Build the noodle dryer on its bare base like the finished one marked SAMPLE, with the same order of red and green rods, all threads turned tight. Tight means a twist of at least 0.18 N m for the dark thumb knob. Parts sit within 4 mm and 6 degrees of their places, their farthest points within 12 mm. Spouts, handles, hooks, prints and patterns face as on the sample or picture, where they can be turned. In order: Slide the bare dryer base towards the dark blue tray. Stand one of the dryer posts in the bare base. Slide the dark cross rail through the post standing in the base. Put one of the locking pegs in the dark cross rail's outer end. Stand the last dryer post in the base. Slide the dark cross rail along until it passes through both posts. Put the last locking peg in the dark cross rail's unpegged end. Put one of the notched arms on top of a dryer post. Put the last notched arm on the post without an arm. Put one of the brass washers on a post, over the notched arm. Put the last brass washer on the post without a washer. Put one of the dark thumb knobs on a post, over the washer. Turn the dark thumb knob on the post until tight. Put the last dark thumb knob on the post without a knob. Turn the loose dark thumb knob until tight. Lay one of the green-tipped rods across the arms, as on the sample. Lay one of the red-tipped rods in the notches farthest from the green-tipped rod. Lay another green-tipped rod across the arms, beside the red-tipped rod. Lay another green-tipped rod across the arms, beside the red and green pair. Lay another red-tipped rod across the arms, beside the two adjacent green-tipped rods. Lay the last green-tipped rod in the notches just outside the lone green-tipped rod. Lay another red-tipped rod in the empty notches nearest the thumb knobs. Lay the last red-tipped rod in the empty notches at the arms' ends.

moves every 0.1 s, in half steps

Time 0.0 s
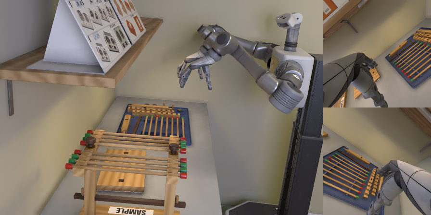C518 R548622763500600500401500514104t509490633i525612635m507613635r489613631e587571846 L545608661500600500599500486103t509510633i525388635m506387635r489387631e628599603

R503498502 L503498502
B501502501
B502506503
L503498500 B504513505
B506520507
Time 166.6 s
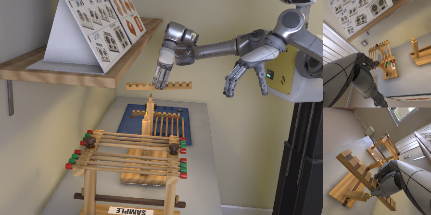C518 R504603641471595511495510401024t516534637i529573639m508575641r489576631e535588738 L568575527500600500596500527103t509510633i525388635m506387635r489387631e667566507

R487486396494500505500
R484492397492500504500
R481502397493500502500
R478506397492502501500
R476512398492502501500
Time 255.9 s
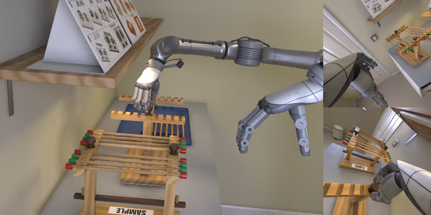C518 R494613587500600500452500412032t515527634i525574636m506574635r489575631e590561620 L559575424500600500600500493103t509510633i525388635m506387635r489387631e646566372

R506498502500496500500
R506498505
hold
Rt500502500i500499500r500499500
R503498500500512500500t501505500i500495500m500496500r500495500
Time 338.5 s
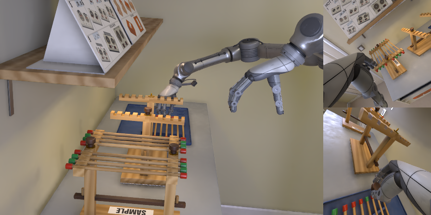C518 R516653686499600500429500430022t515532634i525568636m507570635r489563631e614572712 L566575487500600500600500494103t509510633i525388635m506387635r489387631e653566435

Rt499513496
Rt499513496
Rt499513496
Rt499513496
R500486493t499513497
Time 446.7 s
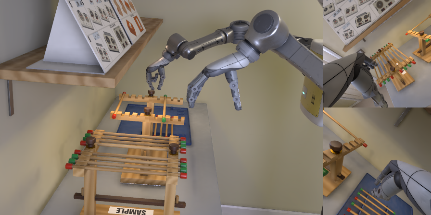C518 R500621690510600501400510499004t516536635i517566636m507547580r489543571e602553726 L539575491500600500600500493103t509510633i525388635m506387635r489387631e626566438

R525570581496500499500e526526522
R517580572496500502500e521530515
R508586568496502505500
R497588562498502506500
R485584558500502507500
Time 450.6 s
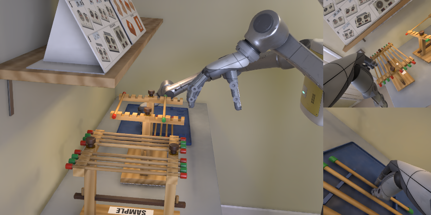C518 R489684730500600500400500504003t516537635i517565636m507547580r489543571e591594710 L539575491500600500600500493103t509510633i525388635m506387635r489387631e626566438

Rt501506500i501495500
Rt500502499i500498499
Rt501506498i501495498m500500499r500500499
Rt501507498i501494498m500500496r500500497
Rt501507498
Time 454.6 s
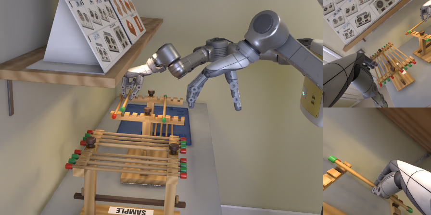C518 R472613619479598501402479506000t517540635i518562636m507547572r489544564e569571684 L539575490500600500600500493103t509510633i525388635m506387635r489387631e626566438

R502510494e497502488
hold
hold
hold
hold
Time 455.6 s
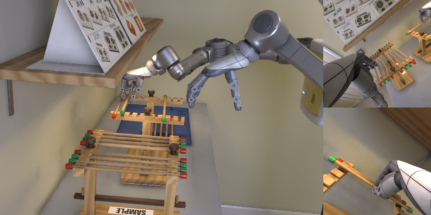C518 R472615618479598501402479505000t517540635i518562636m507547572r489544564e569571683 L539575490500600500600500493103t509510633i525388635m506387635r489387631e626566438

R502498504
hold
R504498505
hold
hold
R502504504
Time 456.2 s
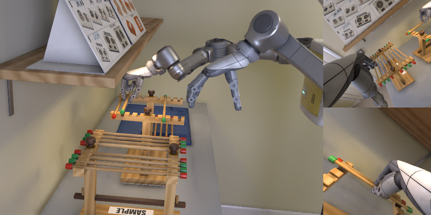C518 R472615618479598501402479505000t517540635i518562636m507547572r489544564e569571684 L539575490500600500600500493103t509510633i525388635m506387635r489387631e626566438

R502508507502498501500
R502512507
R502512507
R502514504
R504512501
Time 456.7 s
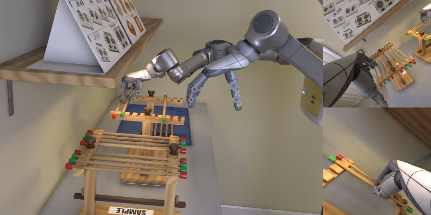C518 R472618619479598502402479504000t517540635i518562636m507547572r489544564e569573684 L539575490500600500600500493103t509510633i525388635m506387635r489387631e626566438

R504508498
R504504495
hold
R503498500
hold
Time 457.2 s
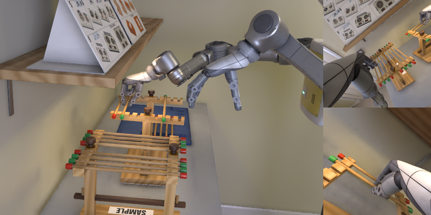C518 R472620618479598502402479504000t517540635i518562636m507547572r489544564e569574683 L539575490500600500600500493103t509510633i525388635m506387635r489387631e626566438

hold
Rt500503499i500497499
Rt500501500i500499500
Rt500499500i500501500
hold
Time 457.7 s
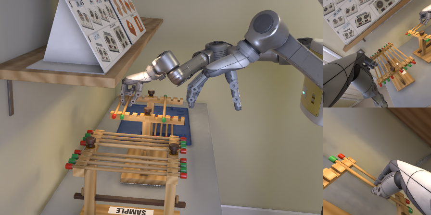C518 R472620618479598502402479504000t517539635i517563636m507547572r489544564e569574683 L539575490500600500600500493103t509510633i525388635m506387635r489387631e626566438

Rt500499500i500501500
Rt500499500i500502500
Rt500497500i500504500
Ri500503500
Rt500497500i500501500m500500502r500499503
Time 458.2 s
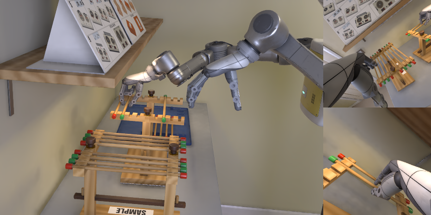C518 R472620618479598502402479504004t516537635i518566636m507547572r489544564e569574683 L539575490500600500600500493103t509510633i525388635m506387635r489387631e626566438

Ri499499500r500499505
R504494501m500500502r500499505
R506486502t500500499m500500502r500500504
R506472505m500500502
R507460508m500500502
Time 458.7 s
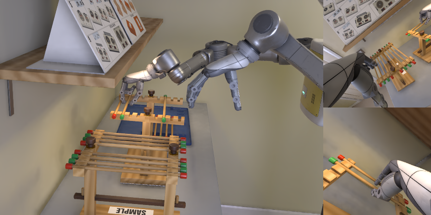C518 R472617618479598502402479504005t516535634i517566636m507547575r489543570e569573684 L539575490500600500600500493103t509510633i525388635m506387635r489387631e626566438

R507458528503500500500m500500502r500500501
R507468562504498501500m500500502e513476537
R507476592504496501500m500500502e523478557
R507480609504496501500m500500502e533480566
R509486613504496501500m499500502e534482565
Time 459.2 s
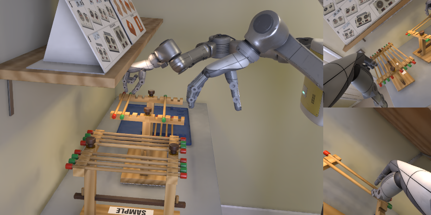C518 R473609635478597505402478501005t516535634i517566636m507547578r489543571e574567696 L539575490500600500600500493103t509510633i525388635m506387635r489387631e626566438

R510490611503496500500m499500502
R513500611501496496500m500500502
R516508611496498492500
R518522610492500487500e543492549
R522534608489500485500e538492543
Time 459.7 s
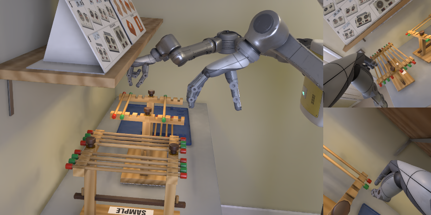C518 R477611664483599503401483499005t516535634i517566636m507547580r489543571e586564712 L539575490500600500600500493103t509510633i525388635m506387635r489387631e626566438

R523542604489500485500
R523550601489500485500
R523556597489500485500
R521558593492498487500
R521562590496498492500
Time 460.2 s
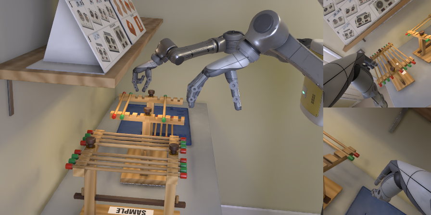C518 R482623687496600494400496500005t516535634i517566636m507547580r489543571e594565721 L539575491500600500600500493103t509510633i525388635m506387635r489387631e626566438

R521566587498498496500e516520512
R522568585501498498500
R523572581504496501500
R523580574506498502500
R525584568
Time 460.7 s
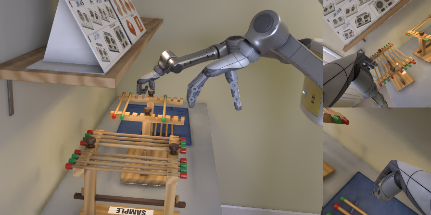C518 R488644711499600494400498497005t516535634i517566636m507547580r489543571e600572725 L539575491500600500600500493103t509510633i525388635m506387635r489387631e626566438

R527588562504504501500
R529590556506506499500
R527590547506506499500e500544490
R526586542506508499500e497542488
R522572534506508499500
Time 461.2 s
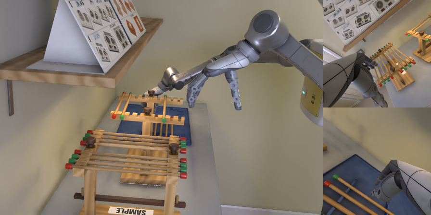C518 R494668726499600498400499501005t516535634i517566636m507547580r489543571e602584724 L539575491500600500600500493103t509510633i525388635m506387635r489387631e626566438

R521556525
R514534515503504500500
R508514506
R503500500
hold
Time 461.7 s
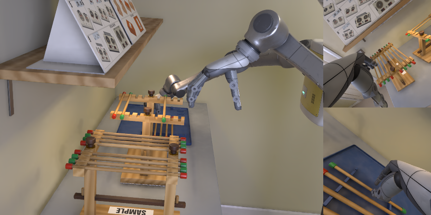C518 R497677730500600500400500504005t516535634i517566636m507547580r489543571e602589723 L539575491500600500600500493103t509510633i525388635m506387635r489387631e626566438

hold
hold
hold
R503498500
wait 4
R502498497
R504498495
hold
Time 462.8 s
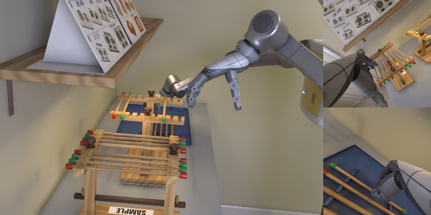C518 R497677729500600500400500504005t516535634i517566636m507547580r489543571e602589723 L539575491500600500600500493103t509510633i525388635m506387635r489387631e626566438

hold
hold
R502514501
R503528502500498500500
R504534501
R504526501
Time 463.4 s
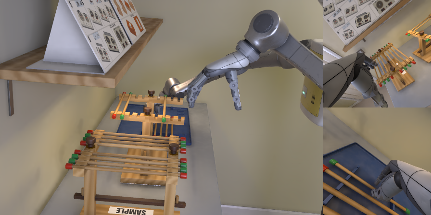C518 R497681730500600500400500504005t516535634i517566636m507547580r489543571e601592721 L539575491500600500600500493103t509510633i525388635m506387635r489387631e626566438

R503516500
hold
hold
R504496498
hold
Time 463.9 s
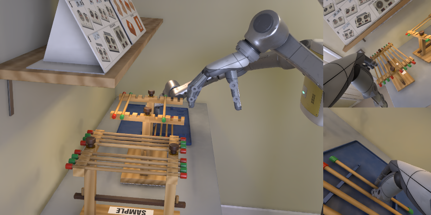C518 R497684730500600500400500503005t516535634i517566636m507547580r489543571e600593720 L539575491500600500600500493103t509510633i525388635m506387635r489387631e626566438

hold
hold
Ri500497500
Rt501504501i501494500
Ri501494500
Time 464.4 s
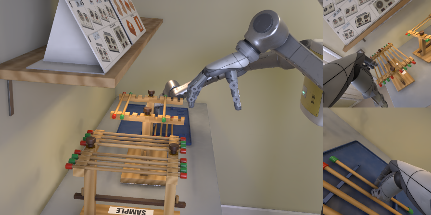C518 R497684729500600500400500503003t516536634i517563636m507547580r489543571e600593720 L539575491500600500600500493103t509510633i525388635m506387635r489387631e626566438

Rt501504500i501493499
Rt501506500i500499499
Rt501504498i501494498
Rt500507498i501491498m500500497r500500497
Rt500506498i501491498
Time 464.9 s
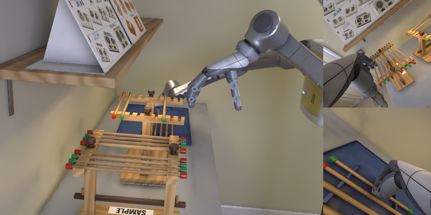C518 R497684729500600500400500503000t517539634i517561636m507547580r489543571e600593720 L539575491500600500600500493103t509510633i525388635m506387635r489387631e626566438

Rt500506498m500500496r500500497
Rt500506498m500500497r500500497
Rt500506498m500500497r500500497
R504496498t500506498m500500497r500501497
R504478498
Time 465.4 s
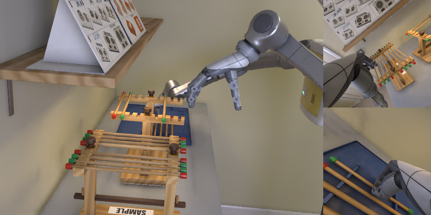C518 R497684729500600500400500503000t517539634i517560636m507547574r489544565e600593720 L539575491500600500600500493103t509510633i525388635m506387635r489387631e626566438

R502456497t500506498m500501498r500501498
R500430490498500499500
R497416478495500496500
R490406466494500495500e493444510
R486400455494500495500e486442505
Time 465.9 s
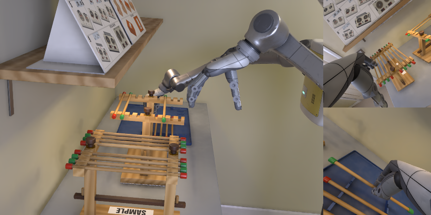C518 R496669727501600498400501504000t517539634i517560636m507548572r489545564e602583725 L539575491500600500600500493103t509510633i525388635m506387635r489387631e626566438

R484398451492500494500e486444499
R485400449492498494500e481450496
R485398449492500494500
R485400447494500495500
R485400447497502498500
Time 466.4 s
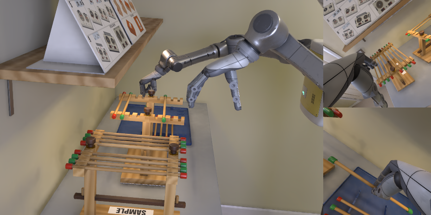C518 R491640712506599492400506503000t517539634i517560636m507548572r489545563e600569725 L539575491500600500600500493103t509510633i525388635m506387635r489387631e626566438

R484404444
R482406440500504503500
R482412433502506507500e479460482
R482424423506506509500e474468478
R483436411506502509500
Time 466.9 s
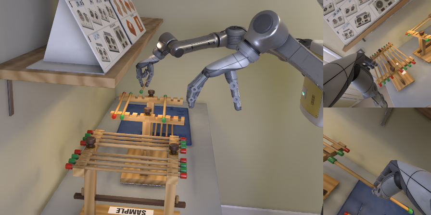C518 R485617695502600494400503508000t517539634i517560636m507548572r489545563e596559722 L539575491500600500600500493103t509510633i525388635m506387635r489387631e626566438

R486452401506500509500
R490470396505498511500
R492480392505496511500
R494488389503494510500e463510463
R494494389502492511500e462510460
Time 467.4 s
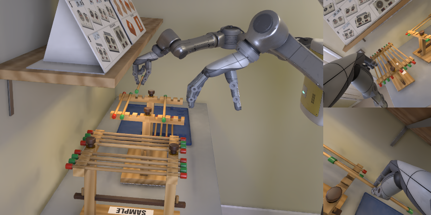C518 R482610670494600498400494506000t517539634i517560636m507548572r489545563e588559714 L539575491500600500600500493103t509510633i525388635m506387635r489387631e626566438

R496496390502494511500e460512456
R498500392501496508500e455518450
R497500389501496508500e455516443
R499504390500498510500
R499504393500502510500
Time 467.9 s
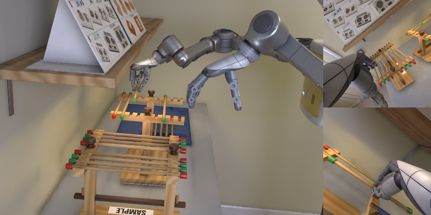C518 R480610641486599499401486501000t517539634i517560636m507548572r489545563e577562701 L539575490500600500600500493103t509510633i525388635m506387635r489387631e626566438

R502508402501504508500
R503512415501506508500
R502518440e477516451
R503522465500502503500e486512468
R502514487e495510484
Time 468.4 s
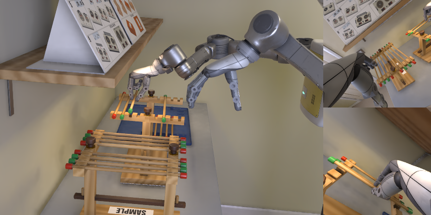C518 R479614618479598501402479505000t517539634i517560636m507548572r489545563e570567688 L539575490500600500600500493103t509510633i525388635m506387635r489387631e626566438

Re495510489
hold
Rt500506498
R504498501t500506498
Rt500507498
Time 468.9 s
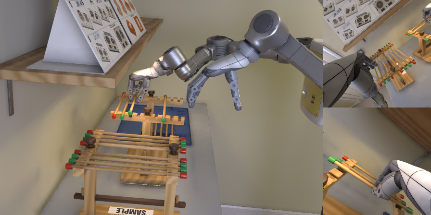C518 R479615618479598501402479505000t517538634i517560636m507548572r489545563e570568687 L539575490500600500600500493103t509510633i525388635m506387635r489387631e626566438

Rt500507498
Rt500507498
Rt500507498
Rt500507498
Rt500506498
Rt500506498
R502498504t500507498
Rt500507499
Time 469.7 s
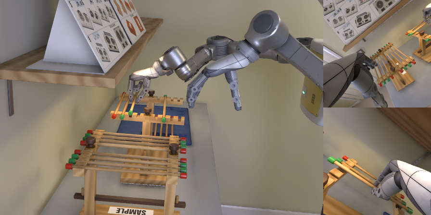C518 R479615618479598501402479505000t517538634i517560636m507548572r489545563e570568688 L539575490500600500600500493103t509510633i525388635m506387635r489387631e626566438

R504498505t500507499
Rt500507498
Rt500506498
Rt500506498
R502500504t500506498
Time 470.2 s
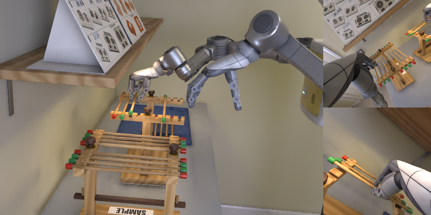C518 R479615618479598501402479505000t517538635i517560636m507548572r489545563e570568688 L539575490500600500600500493103t509510633i525388635m506387635r489387631e626566438

R501504506t500507498
R501508506502502501500t500507498
R502512504t500507498
R503514502t500506498
R504512501t500506498
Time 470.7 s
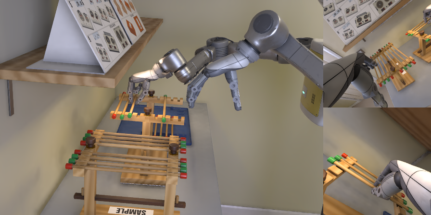C518 R479617619479598502402479505000t517538634i517560636m507548572r489545563e570570688 L539575490500600500600500493103t509510633i525388635m506387635r489387631e626566438

R503510500t500506498
R502506497t500507498
Rt500507498
R503498500t500507499
Rt500507499
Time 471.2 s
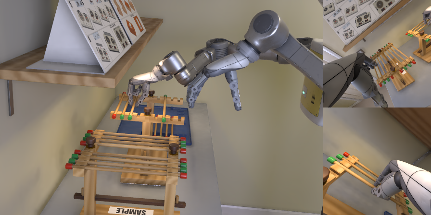C518 R479619618479598502402479505000t516538634i517559636m507548572r489545563e570571687 L539575490500600500600500493103t509510633i525388635m506387635r489387631e626566438

R503498502t500507498
Rt500507498
Rt500503499i501496499
Rt500500501i500499500
Rt500499500i500501500
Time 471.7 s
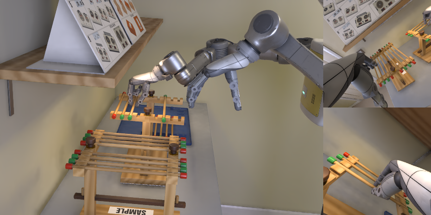C518 R479619618479598502402479505000t516538635i517560636m507548572r489545563e570571687 L539575490500600500600500493103t509510633i525388635m506387635r489387631e626566438

hold
Rt500499499i500501499
Rt500499500i500501500
Rt499495500i499506500
Rt499497500m500500502r500499504
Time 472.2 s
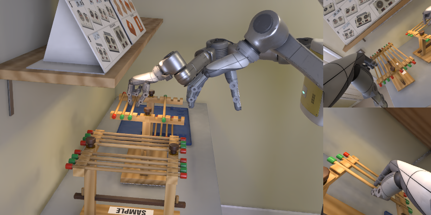C518 R479619618479598502402479505003t516536635i517562636m507548572r489545563e570571687 L539575490500600500600500493103t509510633i525388635m506387635r489387631e626566438

Rt500499499i500504499r500499506
Rt500502500i500501500m500500502r500499506
R503494502t500502500m500500502
R506486502m500500502r500500502
R508472503m500500502
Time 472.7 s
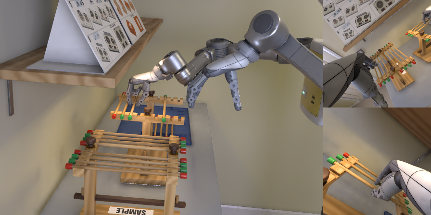C518 R479618618479598502402479505006t516535635i517566636m507548575r489543570e570571687 L539575490500600500600500493103t509510633i525388635m506387635r489387631e626566438

R508460506m500500502
R507458528498498499500m499500502e507472520
R508468560497498498500m499500502e520472544
R510478591496496495500m500500502
R511484607496496495500
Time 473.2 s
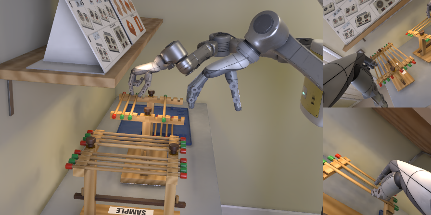C518 R481610628480598500402480504006t516535635i517566636m506548579r489544571e574565697 L539575490500600500600500493103t509510633i525388635m506387635r489387631e626566438

R512488613495496494500m500499501
R512498613494496491500m500499501e543484564
R510510609493498485500e538482550
R508524608493500480500e530486537 Le494498501
R510536604494500478500e526492529
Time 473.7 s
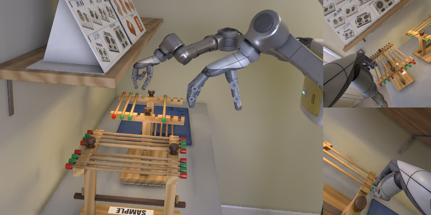C518 R483612657491599494400491502005t516535635i517566636m507547580r489544571e586561712 L539575490500600500600500493103t509510633i525388635m506387635r489387631e626566438

R516542601495502479500
R522544598499502482500
R528546597501502486500
R532548595502502491500
R534552592504502495500
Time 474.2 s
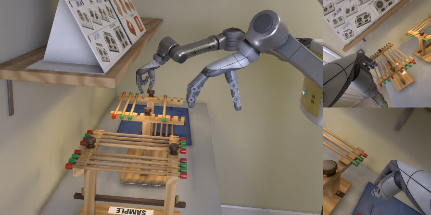C518 R489624682506600493400506504005t516535635i517566636m507547580r489544571e594562721 L539575491500600500600500493103t509510633i525388635m506387635r489387631e626566438

R533558586
R530566581504500498500e527520520
R528574577504500501500e523524517
R527578572
R525580571503500502500
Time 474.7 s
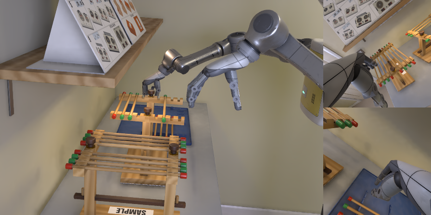C518 R496640702507600496400507504005t516535635i517566636m507547580r489544571e602568727 L539575491500600500600500493103t509510633i525388635m506387635r489387631e626566438

R524580569504500505500
R524584565504500505500
R524586565504500505500
R522584561504500505500
R520578557502500507500e504540495
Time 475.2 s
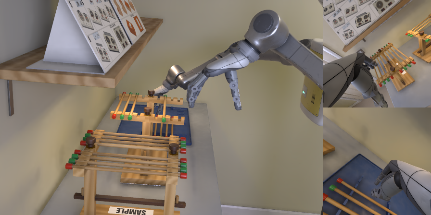C518 R502665721503600499400503504005t516535635i517566636m507547580r489544571e607579729 L539575491500600500600500493103t509510633i525388635m506387635r489387631e626566438

R517564545e503534492
R514550535502500504500e499532492
R511532523
hold
hold
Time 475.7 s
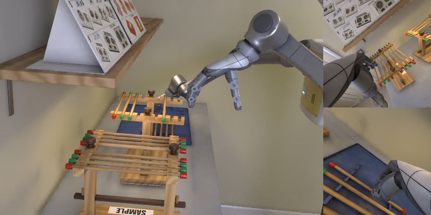C518 R504677730500600499400500504005t516535635i517566636m507547580r489544571e608585728 L539575491500600500600500493103t509510633i525388635m506387635r489387631e626566438

R501496498
hold
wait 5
R502498497
hold
hold
